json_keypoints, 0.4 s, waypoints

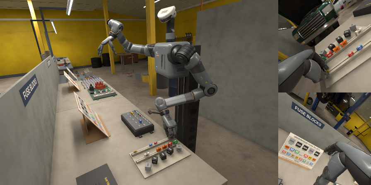R 505 -161 547, 0 0 -100, 100 0 0, 96, tips 17 -13 122, 29 106 123, 6 107 125, -18 107 121. L 220 324 42, -1 9 -100, 19 -98 -9, 5, tips 17 -37 124, 24 -58 125, 6 -58 125, -13 -40 66. Base. Camera 587 1027 626, -24 -91 -33, -96 28 -6
{"right": {"points": [504.6, -160.9, 667.3, 446.5, -160.9, 547.3, 562.5, -160.8, 547.2], "thumb": [16.8, -12.7, 121.9], "index": [29.1, 106.0, 123.5], "middle": [5.6, 107.0, 124.6], "ring": [-18.0, 106.8, 121.1]}, "left": {"points": [221.8, 312.5, 161.0, 222.7, 311.6, 40.3, 218.1, 335.7, 42.7], "thumb": [16.7, -36.6, 124.0], "index": [24.4, -57.7, 125.0], "middle": [5.6, -57.9, 124.8], "ring": [-13.1, -40.3, 66.4]}, "base": [0.0, 0.0, 0.000]}

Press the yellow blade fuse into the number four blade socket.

{"right": {"points": [504.6, -160.9, 667.2, 446.6, -160.9, 547.2, 562.6, -160.9, 547.2]}, "left": {"points": [222.0, 312.4, 161.9, 222.5, 313.8, 41.5, 218.8, 333.3, 43.4], "thumb": [18.9, -58.3, 115.2], "index": [23.7, -45.3, 120.7], "middle": [5.6, -47.0, 120.0], "ring": [-13.2, -40.3, 65.5]}}
